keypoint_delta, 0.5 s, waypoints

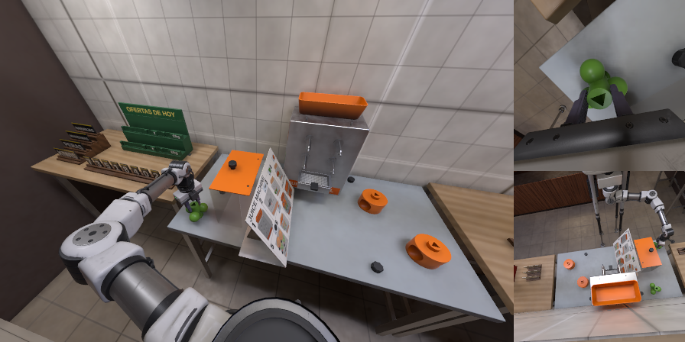R -294 646 502, 0 100 0, 60 0 80, 39. Base. Camera 718, 0 65 76, 100 0 0

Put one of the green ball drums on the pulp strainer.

R502416499509501513496500495 B500500500
